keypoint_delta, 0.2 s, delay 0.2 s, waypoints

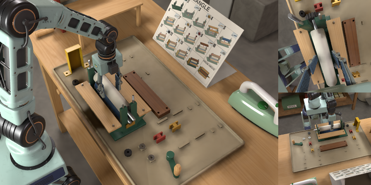R -112 975 880, 0 100 0, 83 0 56, 60. Base. Camera 1112, 0 75 66, 100 0 0

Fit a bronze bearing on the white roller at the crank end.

R500479499502499499502499499 B500500500
